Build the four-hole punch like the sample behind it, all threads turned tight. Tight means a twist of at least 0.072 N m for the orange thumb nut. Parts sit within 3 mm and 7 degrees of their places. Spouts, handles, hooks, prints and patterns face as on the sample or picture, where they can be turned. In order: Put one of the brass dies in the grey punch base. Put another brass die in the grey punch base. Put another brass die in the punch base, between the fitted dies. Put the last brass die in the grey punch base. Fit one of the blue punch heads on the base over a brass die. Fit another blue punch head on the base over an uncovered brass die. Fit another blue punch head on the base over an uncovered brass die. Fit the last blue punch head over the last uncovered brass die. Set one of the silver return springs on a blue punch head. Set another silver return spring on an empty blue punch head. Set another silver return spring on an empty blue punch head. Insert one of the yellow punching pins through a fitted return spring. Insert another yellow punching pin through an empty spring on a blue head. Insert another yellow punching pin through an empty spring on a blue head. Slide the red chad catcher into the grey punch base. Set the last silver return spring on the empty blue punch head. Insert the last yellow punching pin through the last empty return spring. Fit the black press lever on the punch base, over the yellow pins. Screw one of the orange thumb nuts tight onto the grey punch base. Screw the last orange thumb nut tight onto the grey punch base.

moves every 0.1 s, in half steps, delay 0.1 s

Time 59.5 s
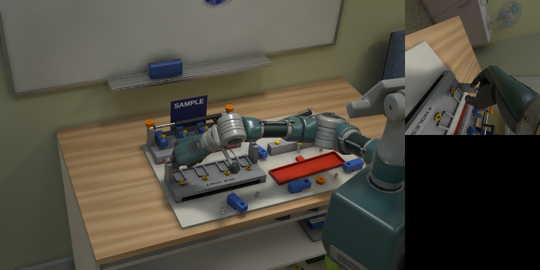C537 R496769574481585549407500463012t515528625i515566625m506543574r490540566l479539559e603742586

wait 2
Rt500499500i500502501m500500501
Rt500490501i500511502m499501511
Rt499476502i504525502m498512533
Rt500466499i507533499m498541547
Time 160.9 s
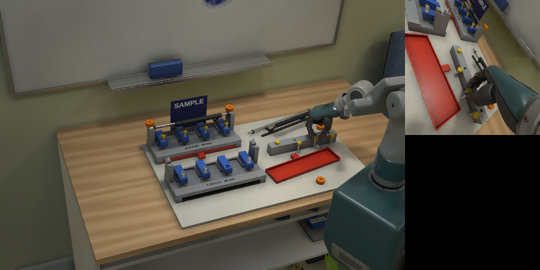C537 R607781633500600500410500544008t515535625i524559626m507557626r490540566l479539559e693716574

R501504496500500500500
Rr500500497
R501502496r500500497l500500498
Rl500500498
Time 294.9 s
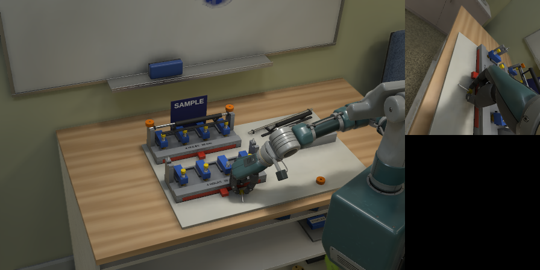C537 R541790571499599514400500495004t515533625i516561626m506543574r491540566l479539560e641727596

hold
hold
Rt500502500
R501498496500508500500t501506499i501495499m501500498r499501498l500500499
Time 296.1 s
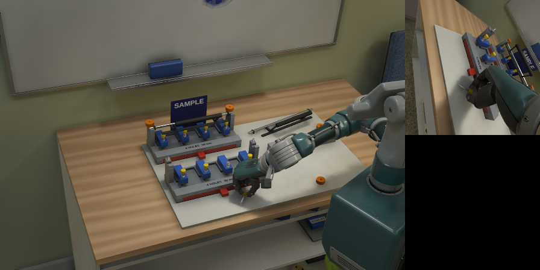C537 R543789568506599512410500544002t515534624i516559625m506544569r490540560l479540555e633732596

R506500484500552497500
R505502486500548500500
R507506487500544500500i501494499m500501498r499501499e457520487
R507506490501534499500e467512491
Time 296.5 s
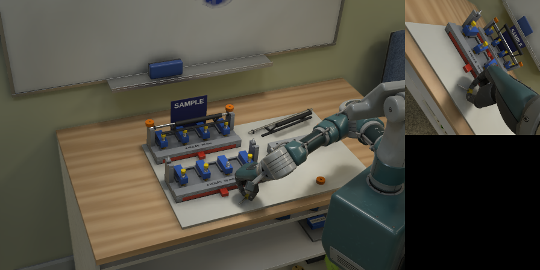C537 R545789565510599509433500574002t515534624i516559625m507544566r491541558l478541553e622737594

R503502494501518499500e481502496
Rt501504499i500495499r500501500
R500500497t501503499i500497499m500499502r500501501
Rt501502500i500498499m500499503r500500502l501500501
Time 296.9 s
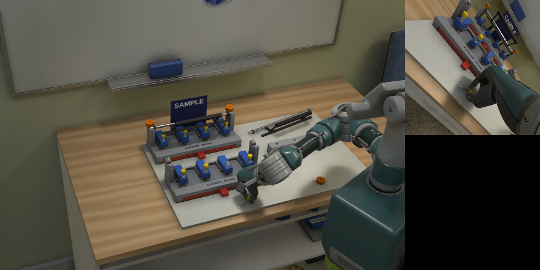C537 R546790565512599508445500584003t515534624i516560625m507545564r490541558l478541553e618738593

Rt500501500m500499504r500499503l501499502
Ri500499500m500500503r500499503l501499503
Rm500500503
Rt500501500m500500503r500500502l500500502
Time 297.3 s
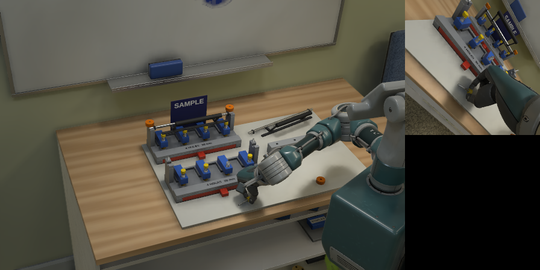C537 R546790564512599508445500584003t515533625i516560625m507544568r490541561l479540555e617738593

Ri500499500m500500501r500500501l500500501
Rt501500500m500500498r500500499l500500499
Rt500499500i500501500m500500498
Rt500498500i500502500
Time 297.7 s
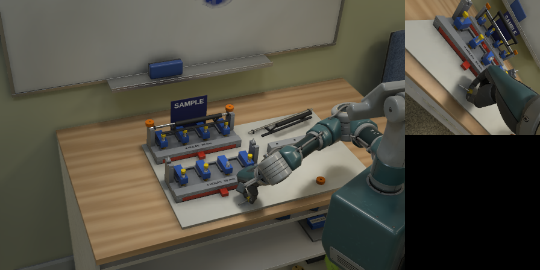C537 R546790564512599508445500584004t515533625i516561626m507544570r490541562l479540556e617738593

Rt500497500i500503500
Rt500497500i500503500
Rt500496500i499504500m500500502r500500502l500500502
R500500497r500499503
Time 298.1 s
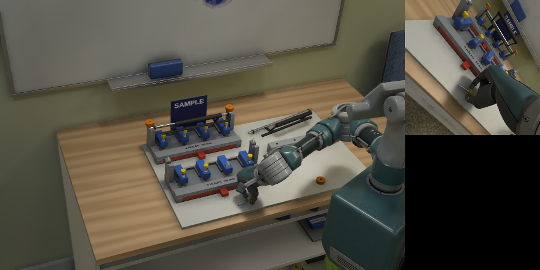C537 R546790564512599508445500584008t515530625i516563626m507544568r490541561l478540555e617738593

Rr500499504
Rm499500502r500500502l500500502
Rm499500502r500500502
Rm500500502
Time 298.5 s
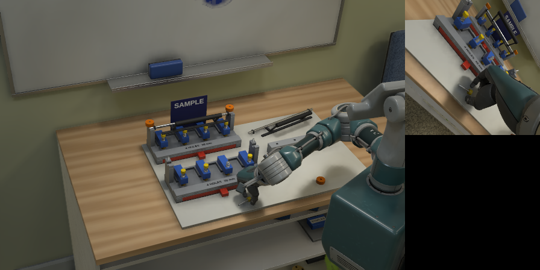C537 R546790564512599508445500584012t515528625i515566626m506544571r490540565l478540558e617738593

Rm500500502l501500501
Rm500500502
R501498499499500501500
R501498499497500506500
R503498500493500510500l500499501
R503498500489500517500
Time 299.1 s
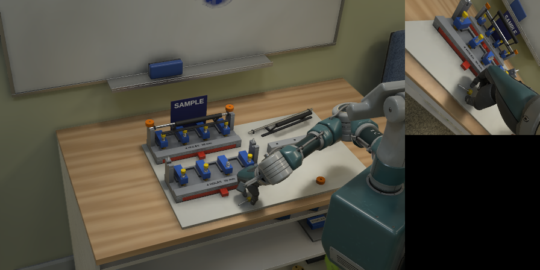C537 R546790564510599507445500584012t515528625i515566626m506544574r490540566l479540559e619738593

R504498501485500525500
R506498503481500529500
R506498503479500532500
R506500503480500533500
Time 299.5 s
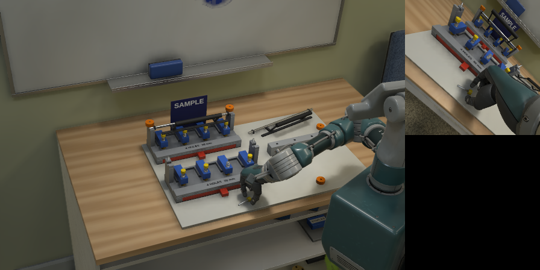C537 R546790565494600496445500584012t515528625i515566626m506544574r490540566l479539560e630740594

R507500501479500535500
R507502501477500533500
R506502503477500533500e579498486
R506504503480500533500
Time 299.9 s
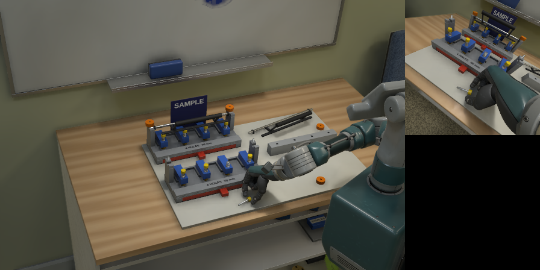C537 R546789565470593480445500584012t515528625i515566626m506544574r490540566l479539560e648742593

R506504503483500530500
R506504500483500528500
R503502500485500522500
R501502499489500515500
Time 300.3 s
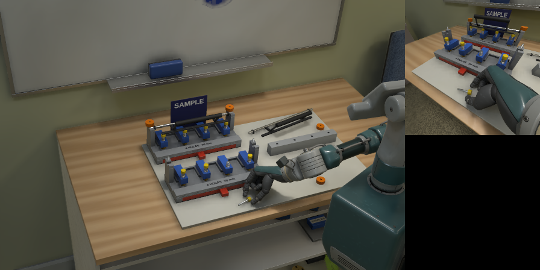C537 R547790565451581468445500584012t515528625i515566626m506544574r490540566l479539560e661742589

R501500499495500509500
R500500497497500506500
hold
hold
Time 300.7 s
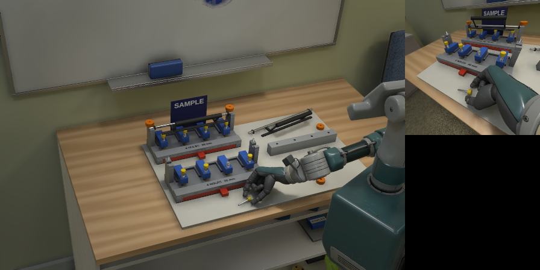C537 R547790565444575463445500583012t515528625i515566626m506544574r490540566l479539560e665743588

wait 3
R503502497500502500500
R504504498500504500500
R503502497
hold
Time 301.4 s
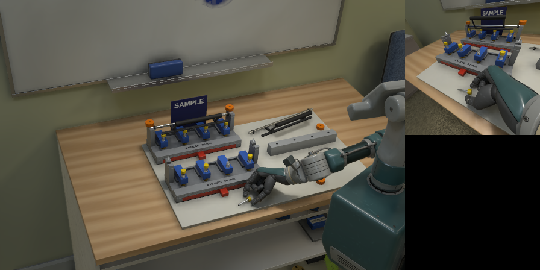C537 R547790565444574464446500584012t516528625i515566626m506544574r490540566l479539560e665743587

Ri500499499
hold
Rt499500499
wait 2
Rt498499500
Rt499502500i500499500l500500499
R500500497t499503500i500498500m500500497r500501498l500501498
Rr500500497l501500497
Rt499503499i500497499m500500497r500500497l501500497
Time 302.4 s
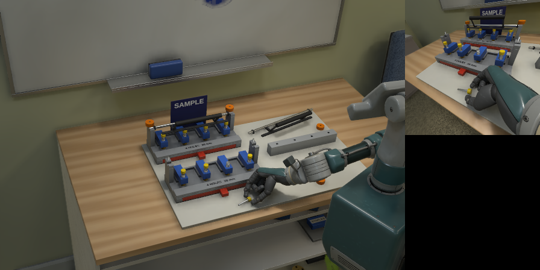C537 R547790565444574464446500584010t516529624i515564625m506544573r490540565l478539559e665744587

Rt499504499i500497499m500500497r500500497l500500498
Rt499504499m500500497l500501498
Rt499504500i500498500m500500497r500501498l500501498
R500500497t500504499i501498500m500500497r500501498
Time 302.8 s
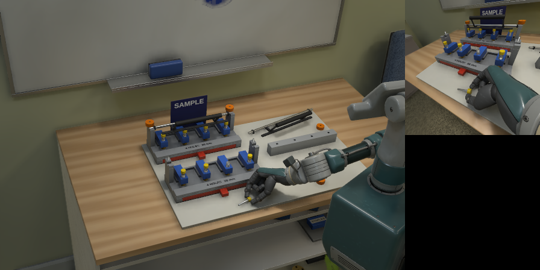C537 R547790565444574464446500584006t516531623i516561624m506544569r490540562l479539556e665744587

Rt500502500i500500501l500501498
Rm500500499l500500499
Rt499501500i499499500m500500501
Rt499502500i500497499l500500501
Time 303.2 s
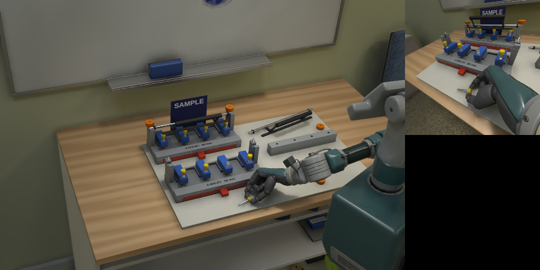C537 R547790565444574464446500584004t516533624i516561625m506544567r490541560l478540554e665744587

hold
Rr500500501
Rt499503499
R500498497i500497499
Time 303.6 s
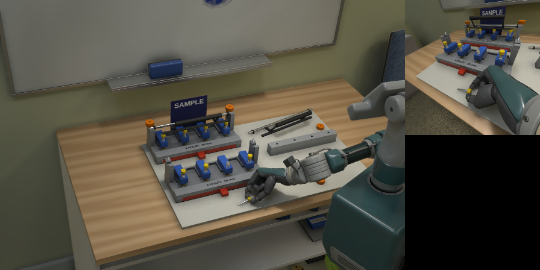C537 R547790565444574464446500584004t516533624i516560625m507544567r490541560l478540554e665744587

R500494497t500504499i501496499m500500499r500501499l501500499
R499490499t500503499
R499486499t500502500i500498500
R500484497m500500501
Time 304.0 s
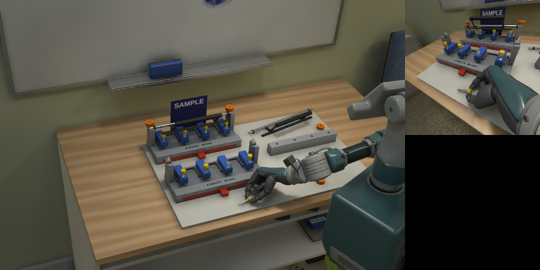C537 R547789565444574464446500584003t515534624i516560625m507544567r490542560l479540554e665743587

R500486497r500499501l500500501
R500490497t501503499i501496499
hold
hold
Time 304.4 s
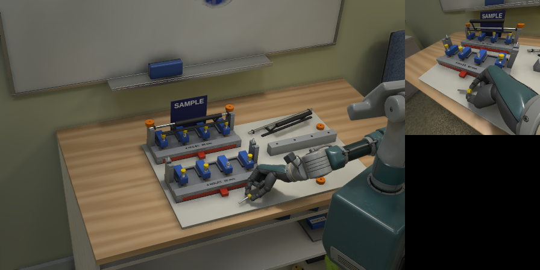C537 R547787565444574464446500584003t515534624i516560625m507544567r491541560l479540554e665742588

hold
R497486500503498497500
R493472505505496491500
R484460515515490478500
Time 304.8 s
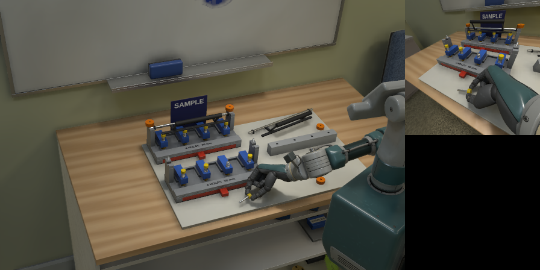C537 R547786565444575464446500584003t516533624i516560625m507544568r490541561l479540555e665742588

R475454521524484468500e442458530
R470452524530480462500e423448533
R470456524532480459500
R471458525535478459500
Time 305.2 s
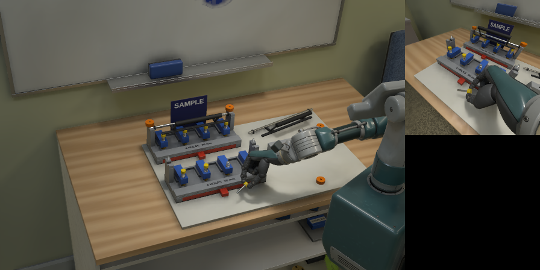C537 R543778570464589472438499578003t516533624i516560625m507544568r490541561l479540555e654734594

R471460525537478460500
R470460524538480462500
R471462522540480463500
R471464522543478466500
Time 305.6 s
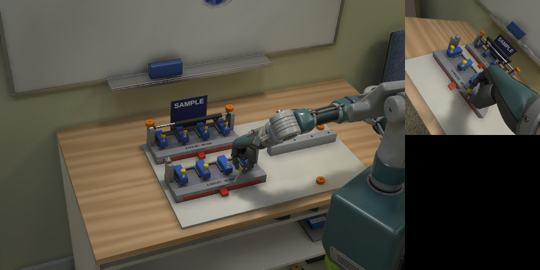C537 R538770577495600495426500568003t516533624i516560625m507544568r490541561l479540555e635724597

R471466522544478467500
R471468522544478470500e432450488
R474472522543480472500
R478478521540482477500
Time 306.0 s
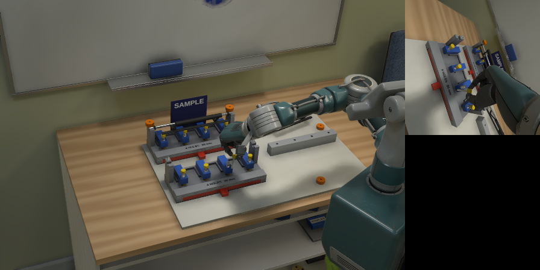C537 R534763582516596523417500556003t516533624i516560625m507544568r490541561l479540555e619714596

R484490515533484482500
R490502507521490489500
R496510502510496495500
R499512499
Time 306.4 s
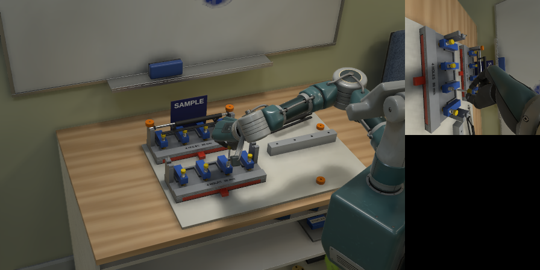C537 R530760588526583550411500545003t516533624i516560625m507544568r490541561l479540555e611710593

R500508497
hold
hold
hold
hold
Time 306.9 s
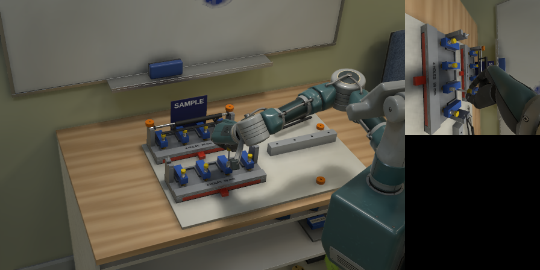C537 R530761588526582551411500545003t516533624i516560625m507544568r490541561l479540555e611711593

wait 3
R500506497504500501500
R500510497509500503500
R500514497510500501500
R500512497510500501500
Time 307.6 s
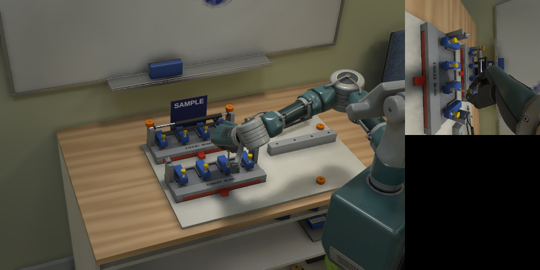C537 R530763588525580554411497545003t516533624i516560625m507544568r490541561l479540555e610711593

R501508496
R501502496503500500500
hold
hold
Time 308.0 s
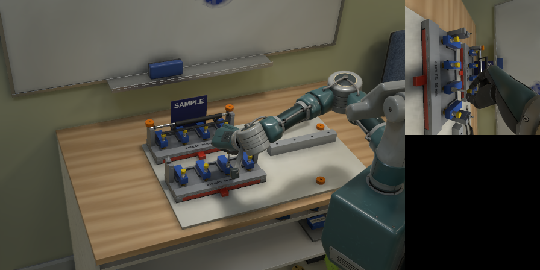C537 R530764588525578557411496545003t516533624i516560625m507544568r490541561l479540555e609712593

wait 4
R500500500
R500502500
R500504500
R500504497
R500506497
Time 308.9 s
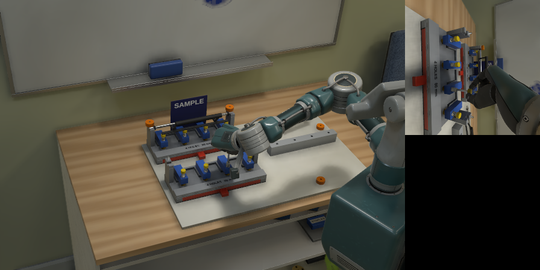C537 R530765589525578557411496545003t516534624i516560625m507544568r490541561l479540555e609713593

hold
hold
hold
hold
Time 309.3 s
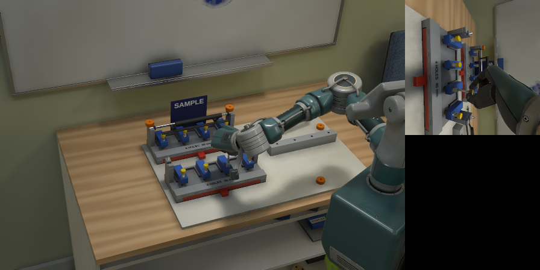C537 R530766589525578557411496545003t516534624i516559625m507544568r490541561l479540555e609713593

hold
R500498497
R500496497501500499500
R500496494504500498500
R500498492507500498500
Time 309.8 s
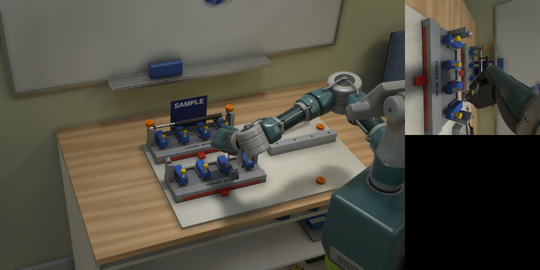C537 R530765589525578558411496545003t516534624i516559625m507544568r490541561l479540555e609713593

R498500490508500497500
R500500492508500497500
hold
R500498494504500498500
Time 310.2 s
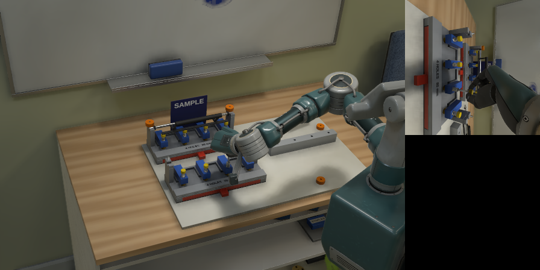C537 R530765587527574562410495544003t516534624i516559625m507544568r490541561l479540555e606713592

hold
hold
hold
R501502499
hold
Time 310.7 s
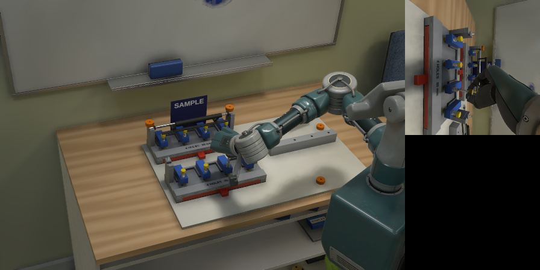C537 R530765587527573563410495544003t516534624i516559625m507544568r490541561l479540555e605713592

R500504497
hold
hold
R500500497
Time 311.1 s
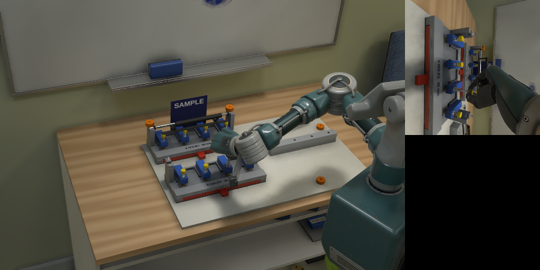C537 R530766587527573563411495544003t516534624i516559625m507544568r490541561l479540555e605713592

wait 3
R500506497
R500514497
R500520497e496504499
R500520497
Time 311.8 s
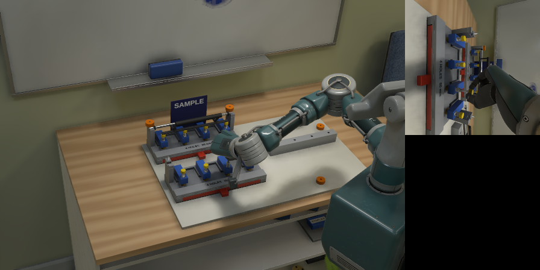C537 R530768587527573563411495544003t516534624i516559625m507544568r490541561l479540555e605714592

R498518496
R500520497
R499518499
R500516497
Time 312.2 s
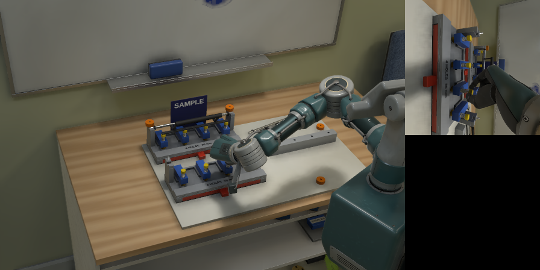C537 R530773587527573563411495544003t516534624i516559625m507544568r490541561l479540555e604715591

R500510497
hold
hold
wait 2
Rt500501500i500498500
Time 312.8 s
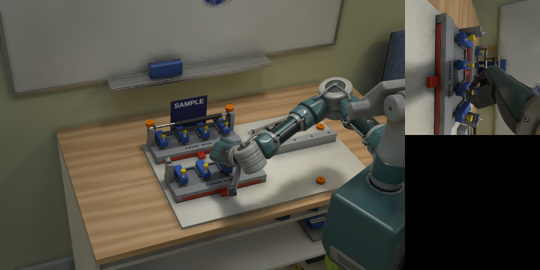C537 R529774587527573563411495544003t516534624i516559625m507544568r490541561l479540555e604717591

Rt499500500i500500501
Rt500499500i500501500
Rt500498500i500502500
Rt501497500i500502499
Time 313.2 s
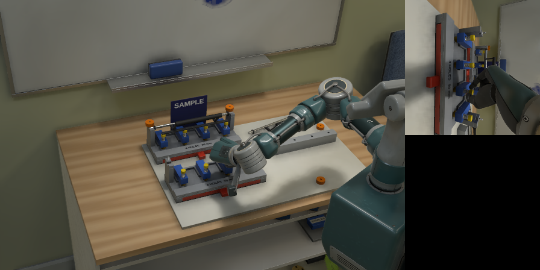C537 R529774587527573563411495544004t515533624i516560626m507544568r490541561l479540555e604717591

Rt501497500i500503500
Rt500495500i499506500m500500502r500500502l500500502
hold
Ri499504500m500501503r499500503
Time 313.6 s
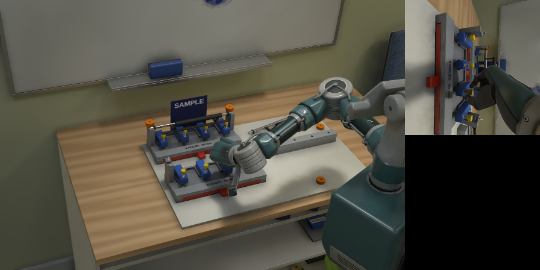C537 R529774587527573563411495544011t516528624i516565625m507544569r491541562l479540556e604717591

Rm500500502l500500502
R500498497t499499500m500500502r500500502
Rm500500502r500500502
Rm500500502l500499501
Rr500499501
R500492497m499500502r500499501
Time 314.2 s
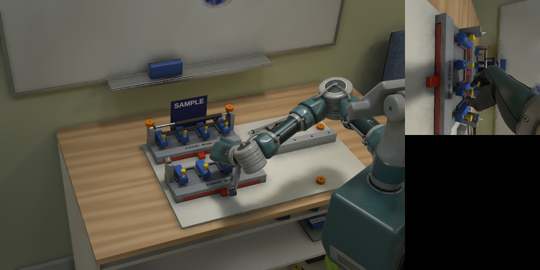C537 R529774587527573563411495544015t515526624i515568625m507544572r490541565l478540558e604717591

R500478497l501500501
R500468497m500500501l501500501
R500466497
R500474497
